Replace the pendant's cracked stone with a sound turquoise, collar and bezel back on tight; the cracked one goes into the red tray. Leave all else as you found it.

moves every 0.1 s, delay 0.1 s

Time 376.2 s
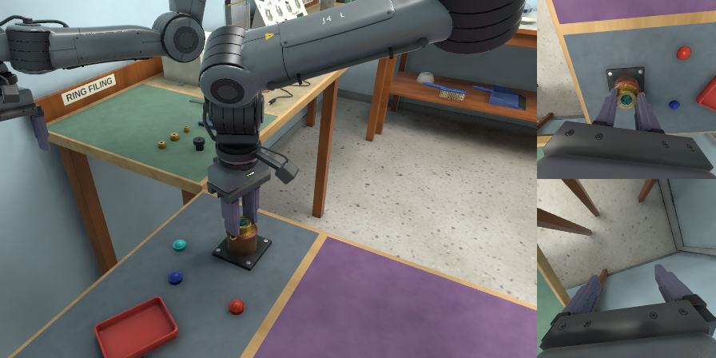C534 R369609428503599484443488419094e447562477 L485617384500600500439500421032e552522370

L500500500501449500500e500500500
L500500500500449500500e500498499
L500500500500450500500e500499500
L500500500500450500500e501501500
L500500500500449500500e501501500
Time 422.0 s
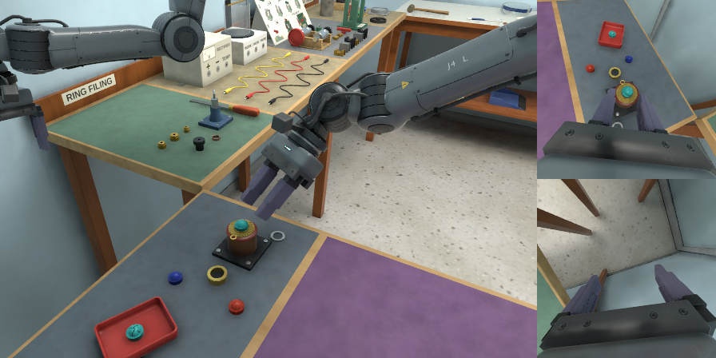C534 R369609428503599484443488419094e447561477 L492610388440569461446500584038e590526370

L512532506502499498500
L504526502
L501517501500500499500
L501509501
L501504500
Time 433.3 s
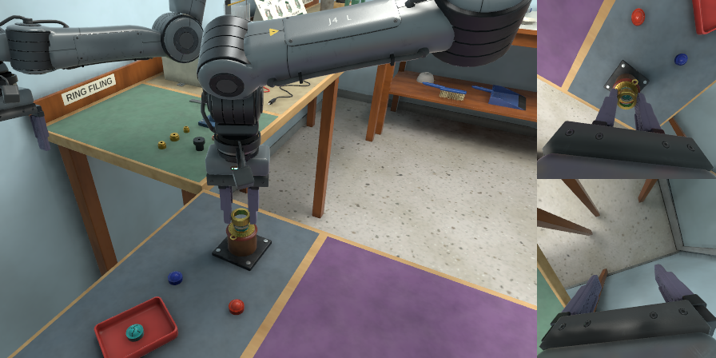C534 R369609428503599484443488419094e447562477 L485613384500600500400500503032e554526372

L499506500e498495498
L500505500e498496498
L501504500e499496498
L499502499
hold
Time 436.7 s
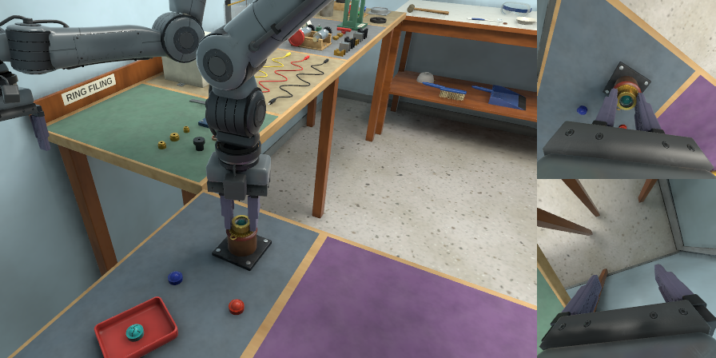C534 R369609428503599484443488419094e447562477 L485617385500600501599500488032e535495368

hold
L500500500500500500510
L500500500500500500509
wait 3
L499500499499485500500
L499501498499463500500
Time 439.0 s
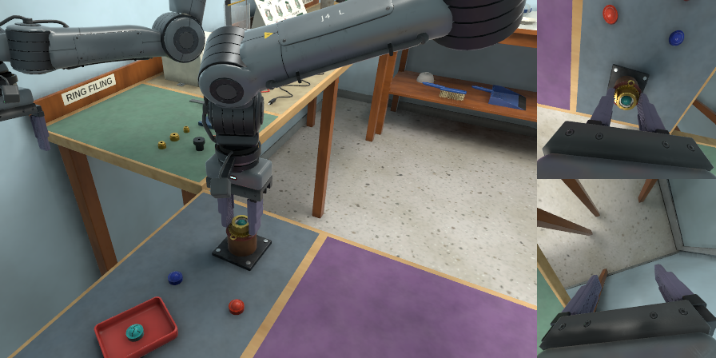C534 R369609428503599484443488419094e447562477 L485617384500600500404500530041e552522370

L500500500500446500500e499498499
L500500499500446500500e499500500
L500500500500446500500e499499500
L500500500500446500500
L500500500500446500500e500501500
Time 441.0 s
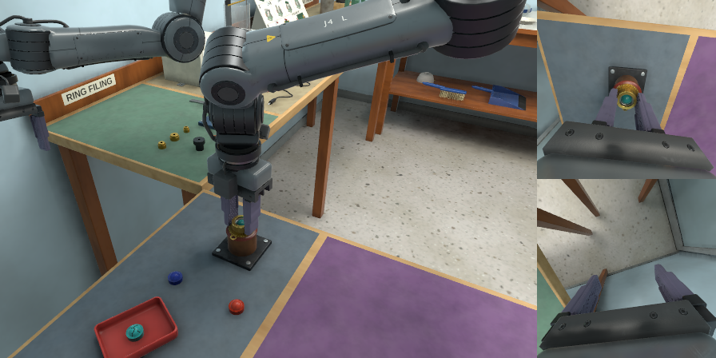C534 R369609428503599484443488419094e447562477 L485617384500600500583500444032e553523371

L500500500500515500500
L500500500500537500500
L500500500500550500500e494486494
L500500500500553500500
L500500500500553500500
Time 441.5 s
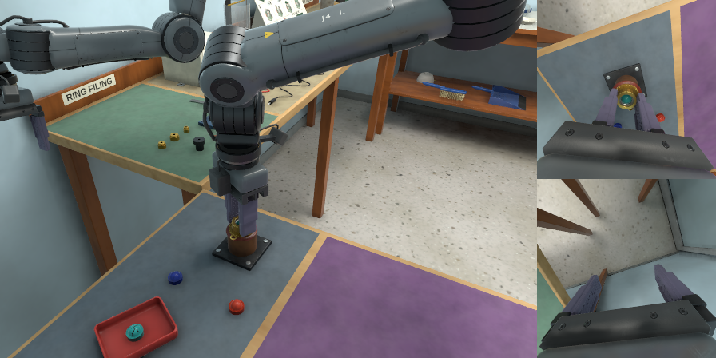C534 R369609428503599484443488419094e447562477 L485617384500600500548500412032e551520369

L500500500500554500500e492484496
L500500500500554500500
L500500500500553500500
L500500500500553500500
L500500500500554500500e489482498
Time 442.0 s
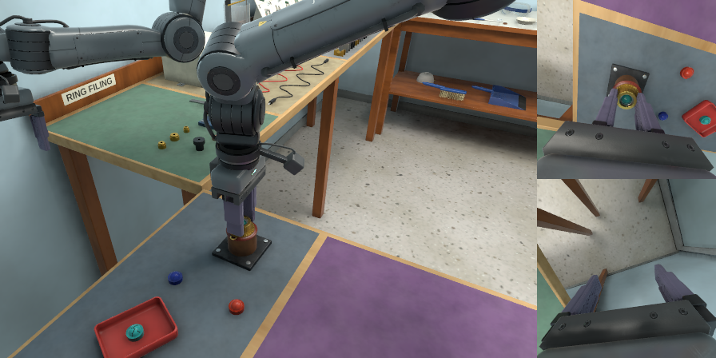C534 R369609428503599484443488419094e447562477 L485617384500600500449500414032e547512367

L500501500500554500500
L500501500500554500500
L500501500499554500500e486483501
L500501499499553500500
L500501499500553500500e494492501
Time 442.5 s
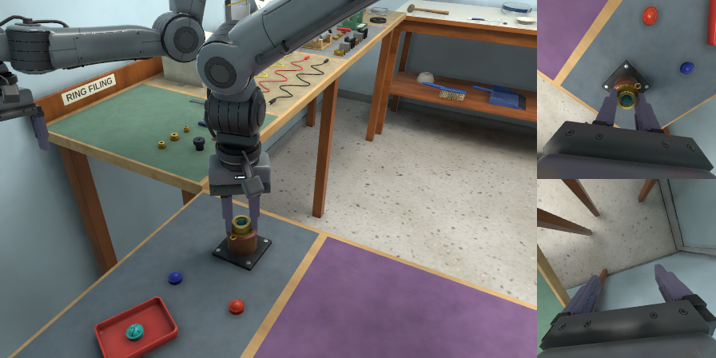C534 R369609428503599484443488419094e447562477 L485617384500600500400500500032e541502367

L500501499500554500500e500500500
L500501499500554500500e500499500
L500501500500553500500e497498501
L500501500500553500500e501500500
L500501500500554500500e502503500
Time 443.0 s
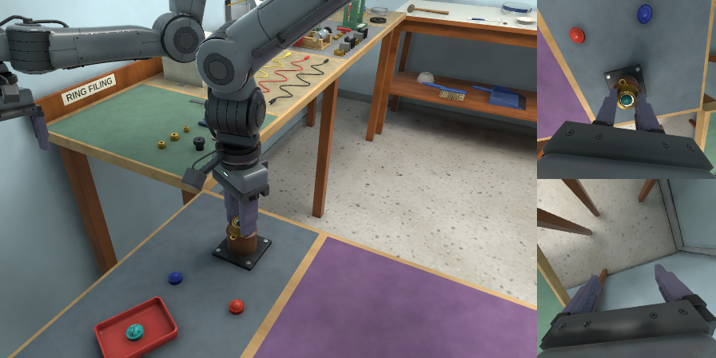C534 R369609428503599484443488419094e447562477 L485617384500600500449500586032e539499367

L500501500500554500500e501501500
L500501500500554500500e500500500
L500501500500554500500e501502500
L500501500500553500500e501502500
L500501500500554500500e500500500
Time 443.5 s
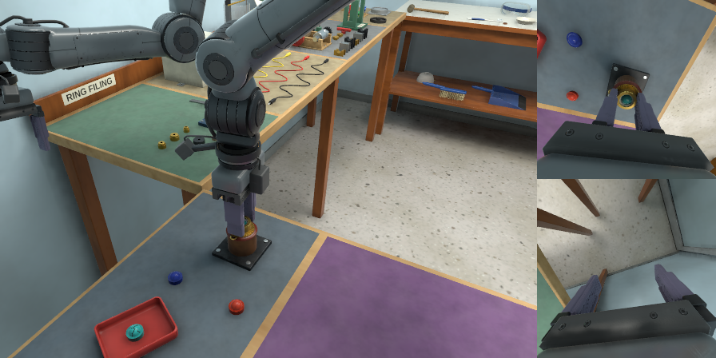C534 R369609428503599484443488419094e447562477 L485617384500600500548500588032e539500367

L500501500500554500500e500500500
L500501500500554500500
L500501500500553500500
L500501500500539500500
L500501500500517500500
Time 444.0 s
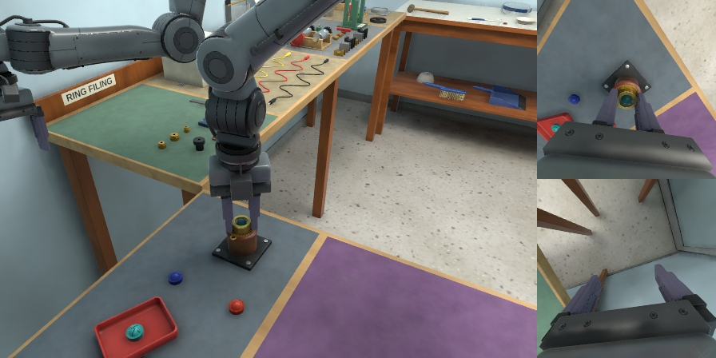C534 R369609428503599484443488419094e447562477 L485617384500600500599500514032e537496368

L500501500500504500500
hold
L500501500500499500510
L500501500500499500509
hold
hold
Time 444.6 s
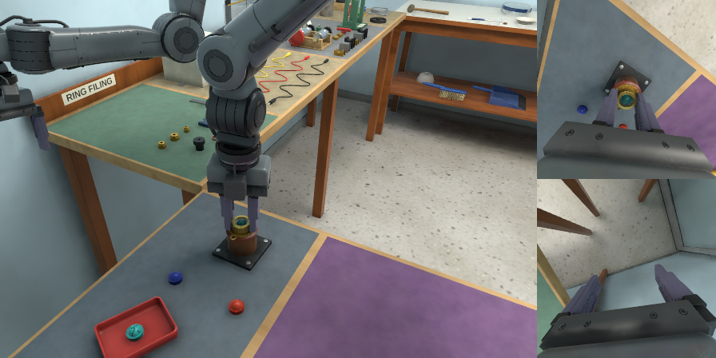C534 R369609428503599484443488419094e447562477 L485617384500600500599500488032e535495368

hold
L500500500500485500500
L500500500500463500500
L500500500500450500500
L500500500500447500500
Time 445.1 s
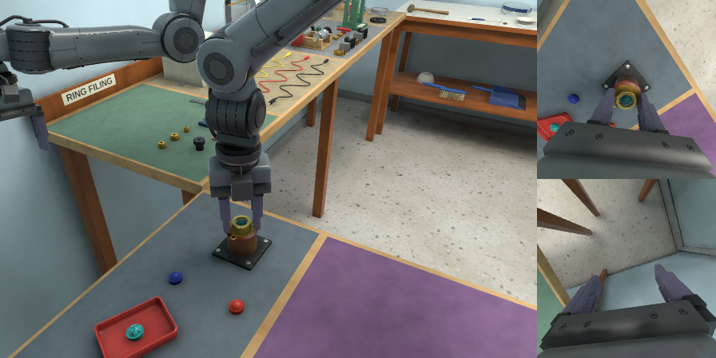C534 R369609428503599484443488419094e447562477 L485617384500600500597500525041e538498368

L500500500500447500500
L500500500500446500500
L500500500500446500500
L500500500500446500500
L500500500500446500500
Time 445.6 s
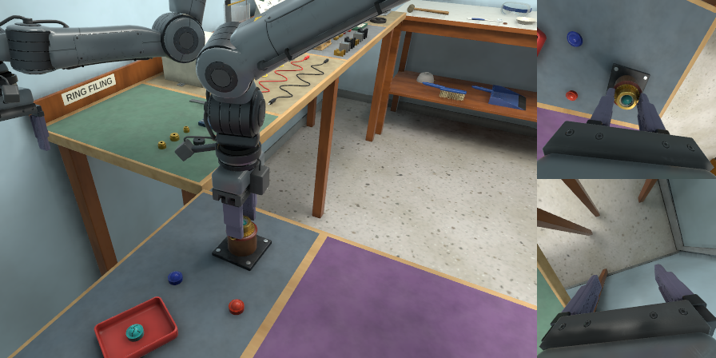C534 R369609428503599484443488419094e447562477 L485617384500600500538500593041e545507367

L500500500500447500500
L500500500500447500500
L500500500500446500500
L500501500499446500500
L500501500500447500500
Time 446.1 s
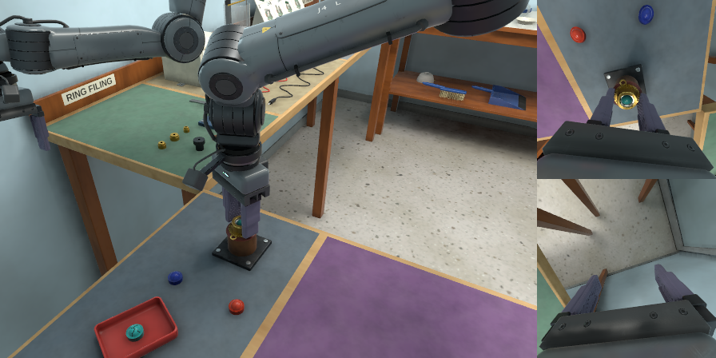C534 R369609428503599484443488419094e447562477 L485617384500600500432500573041e550517368

L500500500500447500500
L500500500500447499500e500507504
L500500500500446500500e499503502
L499500500500446500500e501500500
L501500500500446500500e500502501
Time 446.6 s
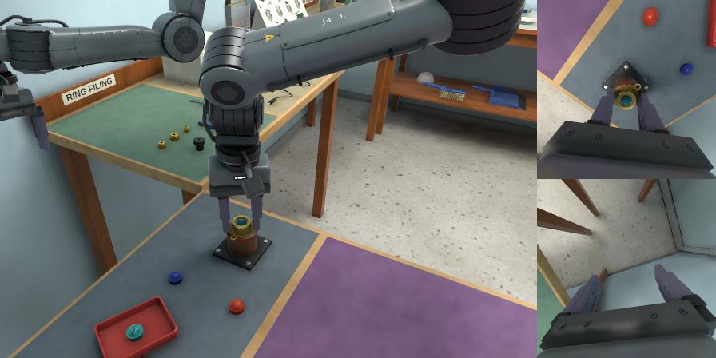C534 R369609428503599484443488419094e447562477 L485617384500600500401500489041e552522370

L500500500500446500500e499499500
L500500500500447500500e500500500
L500500500500447500500e499500500
L500500500500446500500e499499499
L500500500500446500500e500500500
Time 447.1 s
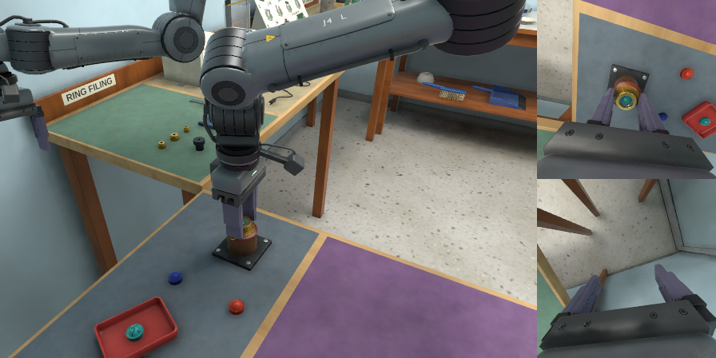C534 R369609428503599484443488419094e447562477 L485617384500600500468500405041e552522371

L500500500500446500500e500501501
L500500500500446500500e501501501
L500500500500446500500e500499499
L500500500500447500500
L500500500500461500500e502505502
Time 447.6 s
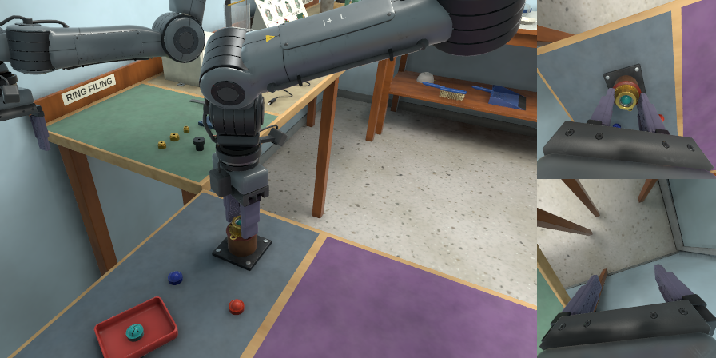C534 R369609428503599484443488419094e447562477 L485617384500600500566500425041e552522371

L500500501501483500500
L500500499500496500500
hold
L500500500500500500480
hold
L500500500
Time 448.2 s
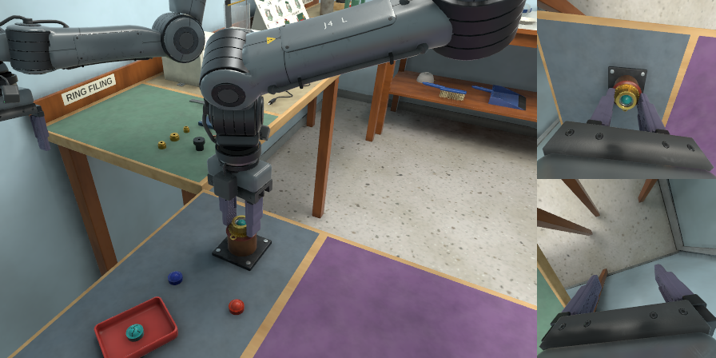C534 R369609428503599484443488419094e447562477 L485617384500600500583500444041e553524371

hold
hold
hold
L500500500500501500500
L500500500500515500500
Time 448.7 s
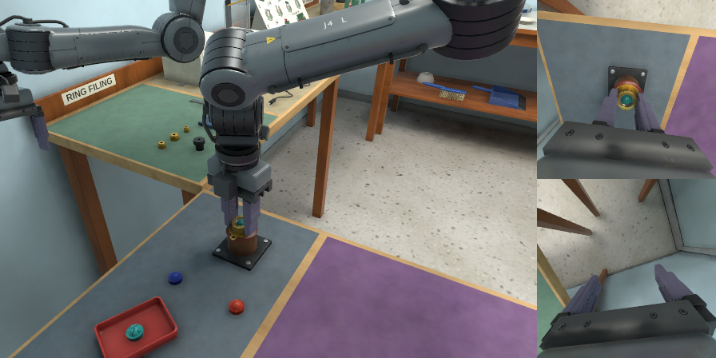C534 R369609428503599484443488419094e447562477 L485617384500600500583500444032e553524371

L500500500500537500500
L500500500500550500500
L500500500500553500500e494484494
L501500500500553500500
L501500500500554500500
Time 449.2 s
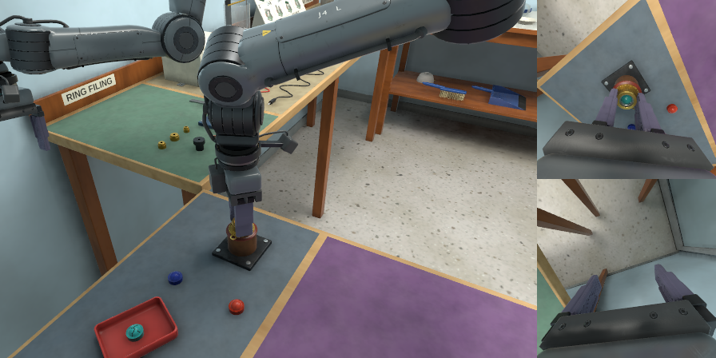C534 R369609428503599484443488419094e447562477 L485617384500600500519500402032e551519369

L501500500500554500500
L501500500500553500500e491483496
L501500500500554500500
L501500499500554500500
L500500499500554500500e489482499
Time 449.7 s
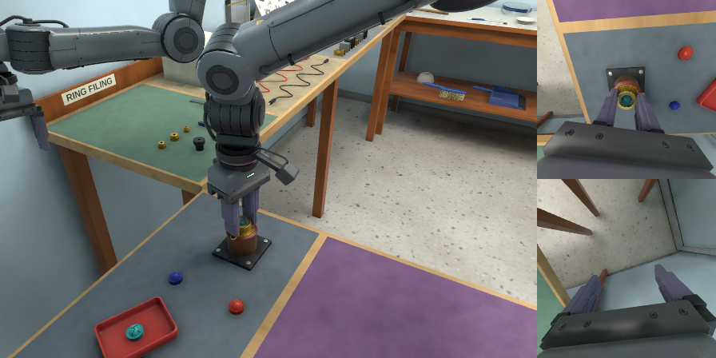C534 R369609428503599484443488419094e447562477 L485617384500600500425500434032e546510367

L500500499499553500500
L500500499499553500500
L500500499500554500500
L500500499500554500500e492489501
L500500499500554500500e495495501
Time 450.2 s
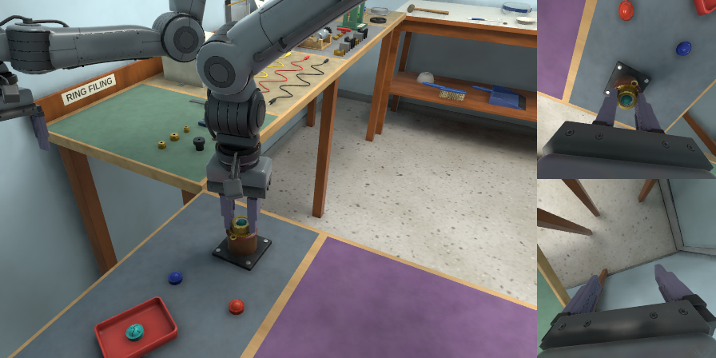C534 R369609428503599484443488419094e447561477 L485617384500600500402500521032e540501367

L500500499500554500500e499498500
L500500499500553501500e499501500
L500500499500553501500e500503500
L500500499500554500500e501502500
L499501499500554500500e501500500
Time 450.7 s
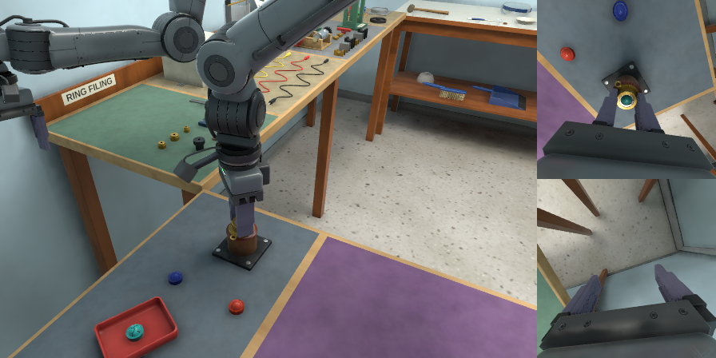C534 R369609428503599484443488419094e447562477 L485617384500600500478500597032e539500367

L499501500500554501500e500500500
L499501500500554500500e501501500
L500501500500554500500e501502500
L500501500500554500500e499498500
L500501500500554500500
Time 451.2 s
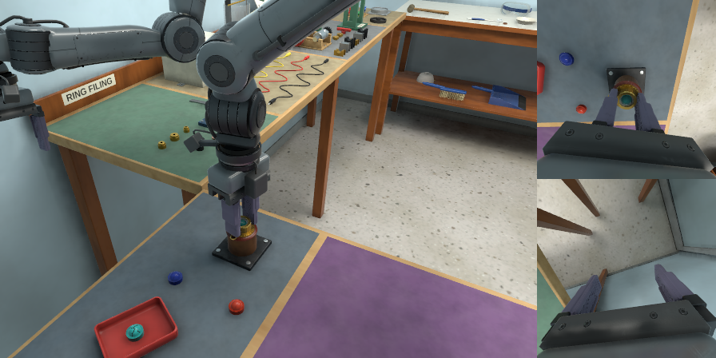C534 R369609428503599484443488419094e447562477 L485617384500600500573500569032e540500367

L500501500500554500500
L500501500500553500500
L500501500500539500500
L500501500500517500500
L500501500500504500500
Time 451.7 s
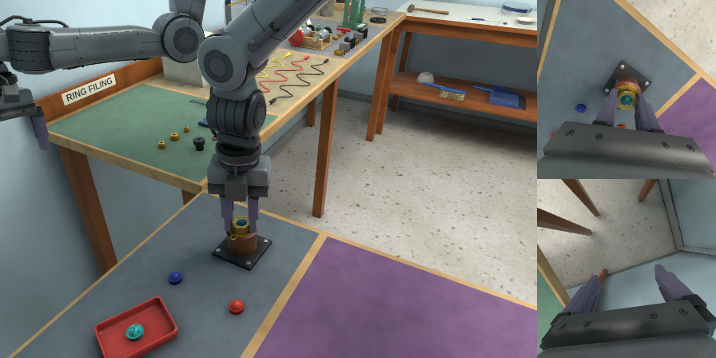C534 R369609428503599484443488419094e447562477 L485617384500600500599500489032e534493369

hold
L500501500500499500510
L500501500500499500509
hold
hold
L500500501
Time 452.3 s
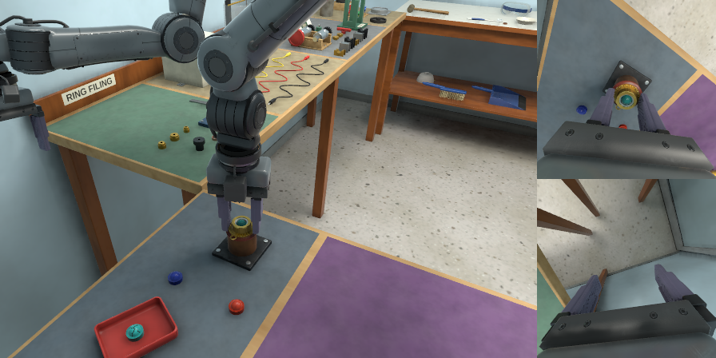C534 R369609428503599484443488419094e447562477 L485618384500600500599500488042e534493369

L500499501500485500500
L500500500500463500500
L500500500500450500500
L500500500500447500500
L500500500500447500500
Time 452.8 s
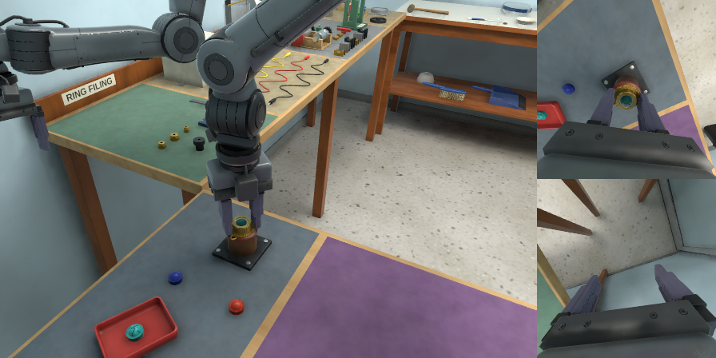C534 R369609428503599484443488419094e447562477 L485617384500600500590500544041e537498368

L500500500500446500500
L500500500500446500500
L500501500500447500500
L500501499500447500500
L500500500500446500500
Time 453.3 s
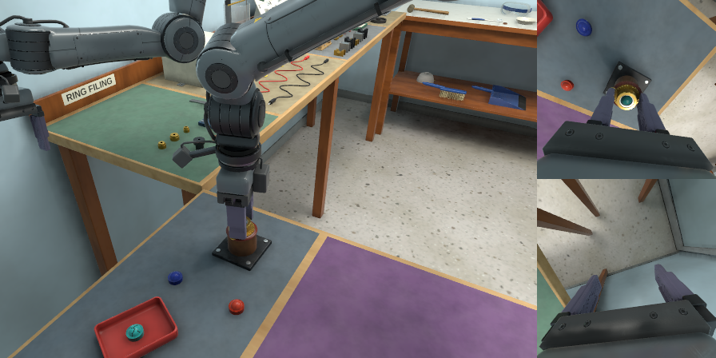C534 R369609428503599484443488419094e447562477 L485618384500600500508500600041e545508367

L500500500500446500500
L500500501500447500500
L500500500500447500500
L500500500500446500500
L500500500500446500500
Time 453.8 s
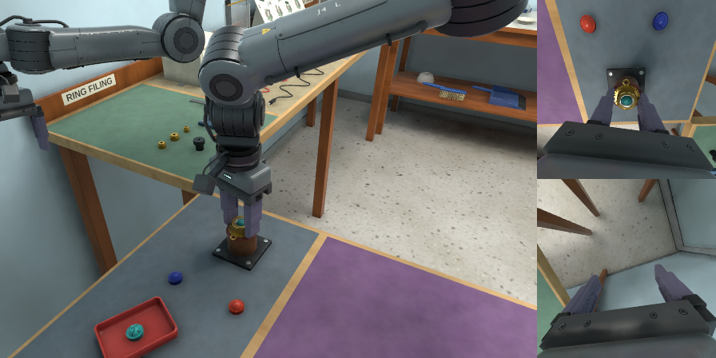C534 R369609428503599484443488419094e447562477 L485617384500600500425500566041e550517368

L500500500500446499500
L500501500500447499500e503508504
L500501500500447500500e500501501
L500500499499446500500
L500500500500446500500e500502501
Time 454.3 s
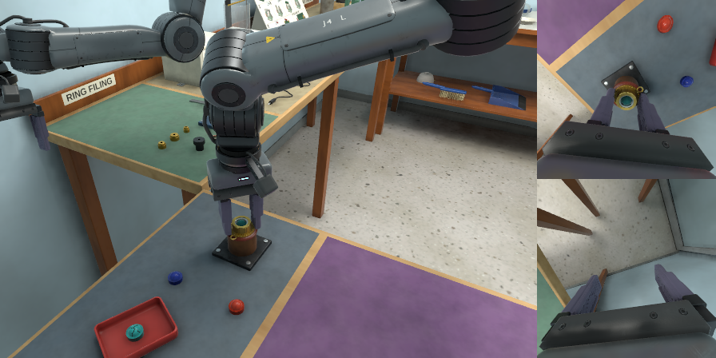C534 R369609428503599484443488419094e447562477 L485617384500600500409500459041e552523371

L500500501500446500500e499497499
L499499499500446500500e499499499
L500500500500447500500e499499499
L501500501500447500500e500500500
L500500500500446500500e500499500
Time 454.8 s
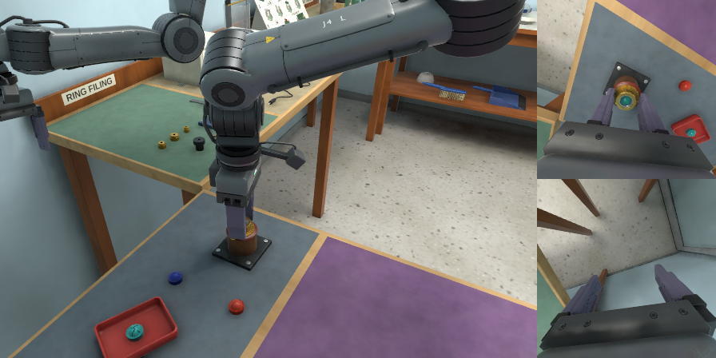C534 R369609428503599484443488419094e447562477 L485617384500600500489500401041e552523371

L500501500501446500500e501502501
L500500500500446500500e501502501
L500500500500446500500
L499500500500461500500e502506503
L501500500500483500500
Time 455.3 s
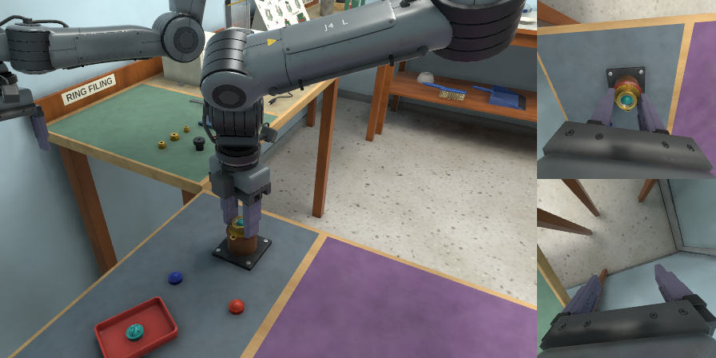C534 R369609428503599484443488419094e447562477 L485618384500600500578500437041e553525372

hold
hold
L500501500500500500480
hold
L500500500
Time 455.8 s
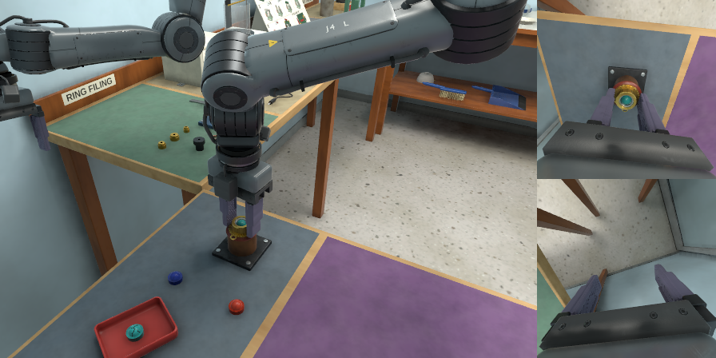C534 R369609428503599484443488419094e447562477 L485618384500600500583500444041e553525372

hold
hold
hold
hold
L500500500500515500500
L500500500500536500500
